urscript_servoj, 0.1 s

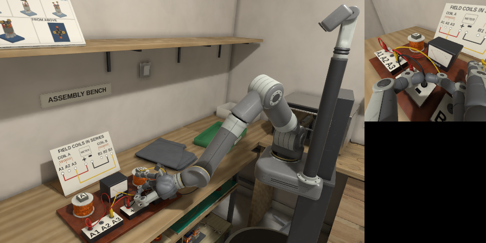R joints -75 43 -18 112 54 -43 92, 531 551 73, 80 42 -42, 47 -88 0, 0, tips 0 -13 157, 30 107 171, 0 9 159, -30 98 175. Torso joints 656. Base. Camera -45 1245 743, 45 -82 -36, -87 -50 5
servoj([-1.3149, 0.7589, -0.3183, 1.9462, 0.9346, -0.7442, 1.6127])
rq_move(255)
set_thumb([0.000, -0.013, 0.157])
set_index([0.030, 0.107, 0.171])
set_middle([0.000, 0.009, 0.159])
set_ring([-0.030, 0.098, 0.175])
set_torso([0.656])
set_base([0.000, 0.000, 0.0000])

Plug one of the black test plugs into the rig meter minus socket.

servoj([-1.3159, 0.7559, -0.3193, 1.9469, 0.9351, -0.7437, 1.6103])
rq_move(249)
set_thumb([0.000, -0.019, 0.158])
set_index([0.030, 0.120, 0.161])
set_middle([0.000, 0.015, 0.159])
set_ring([-0.030, 0.115, 0.165])
set_base([0.000, 0.000, 0.0002])
